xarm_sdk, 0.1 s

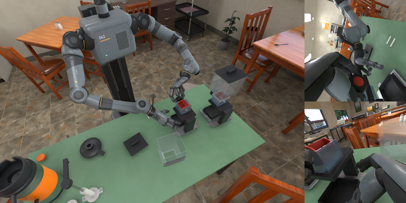R 592 95 77, 11 78 -61, 99 -13 1, 96, tips 17 -13 122, 29 104 124, 6 107 125, -13 40 67. L 552 164 172, 58 -24 -78, 15 97 -18, 41, tips 17 -13 124, 26 -71 124, 6 -71 124, -14 -43 56. Base. Camera 974 -253 840, -57 32 -76, 55 83 -7
right.set_servo_cartesian([591.6, 94.9, 76.9, 178.9, -52.1, 83.2])
right.set_gripper_position(850)
right.move_thumb(17.0, -12.5, 121.9)
right.move_index(28.9, 104.2, 124.1)
right.move_middle(5.6, 107.0, 124.6)
right.move_ring(-13.1, 40.2, 66.6)
left.set_servo_cartesian([552.0, 163.6, 172.1, -166.7, 36.9, 179.2])
left.set_gripper_position(365)
left.move_thumb(16.5, -13.4, 123.8)
left.move_index(25.7, -71.1, 124.5)
left.move_middle(5.6, -71.2, 124.2)
left.move_ring(-13.6, -42.8, 56.1)
base.move(0.0, 0.0, 0.0)

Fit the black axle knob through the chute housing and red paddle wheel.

right.set_servo_cartesian([591.8, 94.7, 76.8, 178.9, -52.1, 83.2])
right.move_thumb(17.1, -12.6, 121.8)
right.move_index(29.5, 105.8, 123.2)
right.move_middle(5.6, 107.6, 124.3)
right.move_ring(-13.1, 40.2, 66.8)
left.set_servo_cartesian([553.1, 164.4, 172.2, -154.9, 35.2, 186.2])
left.set_gripper_position(233)
left.move_thumb(18.8, -41.8, 118.5)
left.move_index(24.8, -57.5, 121.7)
left.move_middle(5.6, -56.9, 118.7)
left.move_ring(-13.5, -42.8, 56.0)
